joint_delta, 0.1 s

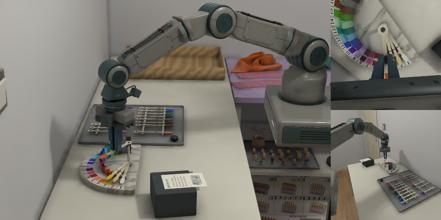R joints -29 63 5 52 -5 65 -24, 654 348 105, 0 -1 -100, -84 54 0, 7. Torso joints 534. Base. Camera 433 1792 806, 5 -93 -37, -100 -5 0

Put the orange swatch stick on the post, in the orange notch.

R500502500500500498500493 B500500500
